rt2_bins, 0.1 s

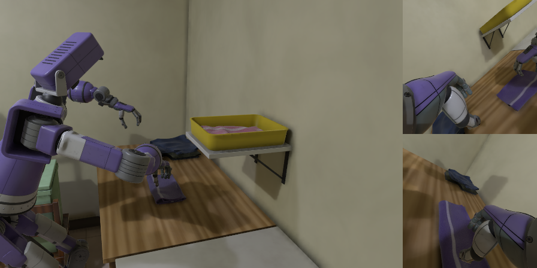R 512 45 88, 9 10 -99, 64 76 14, 52, tips 15 13 125, 21 80 125, 4 81 126, -13 81 122. L 424 354 280, 25 -7 -97, -93 25 -26, 52, tips 15 -13 125, 21 -80 125, 4 -81 125, -13 -80 122. Base. Camera 222 -1216 731, 34 89 -30, 94 -35 4

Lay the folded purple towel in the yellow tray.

0 128 128 128 128 128 128 117 128 128 128 128 128 128 128 128 128 128 128 128 128 128 128 128 128 128 117 128 128 128 128 128 128 128 128 128 128 128 128 134 117 128
